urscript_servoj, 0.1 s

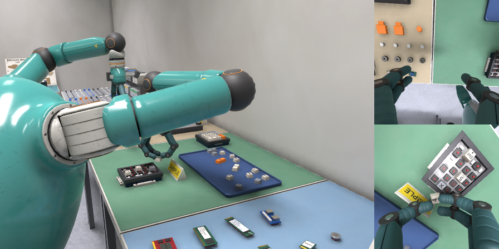R joints 120 61 -75 124 100 -88 -20, 402 -90 55, 0 -1 -100, -36 93 0, 7, tips 0 -15 129, 12 12 132, -12 8 130. L joints 130 75 -73 108 -69 99 -49, 473 186 172, 1 0 -100, -41 -91 0, 97, tips 0 58 145, 12 -57 146, -12 -57 147. Torso joints 342. Base. Camera -238 -799 417, 71 65 -26, 67 -74 -3
servoj([2.1000, 1.0591, -1.3134, 2.1703, 1.7447, -1.5312, -0.3546]) # right
rq_move(240) # right
set_thumb([0.000, -0.015, 0.129]) # right
set_index([0.012, 0.012, 0.132]) # right
set_middle([-0.012, 0.008, 0.130]) # right
servoj([2.2628, 1.3052, -1.2739, 1.8924, -1.2012, 1.7244, -0.8596]) # left
rq_move(58) # left
set_thumb([0.000, 0.058, 0.145]) # left
set_index([0.012, -0.057, 0.146]) # left
set_middle([-0.012, -0.057, 0.147]) # left
set_torso([0.342])
set_base([0.000, 0.000, 0.0000])

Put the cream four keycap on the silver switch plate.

servoj([2.1223, 0.9480, -1.3083, 2.1932, 1.7397, -1.5276, -0.6190]) # right
rq_move(255) # right
set_thumb([0.000, -0.011, 0.127]) # right
set_index([0.012, 0.007, 0.129]) # right
set_middle([-0.012, 0.009, 0.129]) # right
servoj([2.2604, 1.3051, -1.2748, 1.8925, -1.2024, 1.7222, -0.8604]) # left
rq_move(57) # left
set_thumb([0.000, 0.058, 0.146]) # left
set_base([0.000, 0.000, -0.0001])
